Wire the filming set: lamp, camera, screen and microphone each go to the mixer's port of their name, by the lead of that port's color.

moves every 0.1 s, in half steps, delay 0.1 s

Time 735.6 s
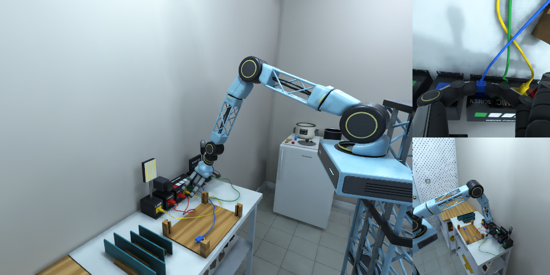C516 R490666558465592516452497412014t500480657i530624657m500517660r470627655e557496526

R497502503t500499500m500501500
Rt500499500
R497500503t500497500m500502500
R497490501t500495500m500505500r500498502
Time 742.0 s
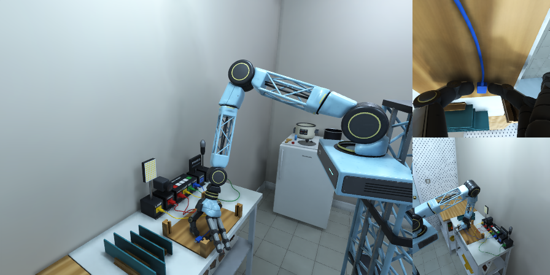C516 R496673453475590466574495432025t500474657i530625657m500523660r470625657e543503511

R500506500t500500501
R500500500
Rt500500502
hold
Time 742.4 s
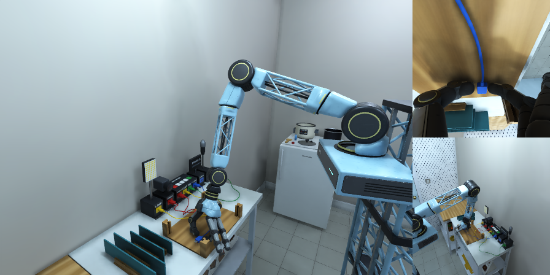C516 R496673453475591466574495432025t500475657i530625657m500523660r470625657e543503511

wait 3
Rt500500501m500499500
Rt500504500m500495500
hold
Rt500504500m500495500
Rt500504500m500499500
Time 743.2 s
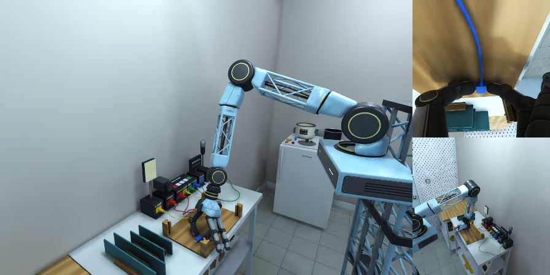C516 R496673453475591466574495432018t500478658i530625657m500519660r470625657e543503511

R501502498t500505497i500497502m500489494r500497503
R502504496t500513493i500493506m500477486r500493506
Rt500520487i500493506m500467476r500493506
R501504498i500492506m500469479r500492506
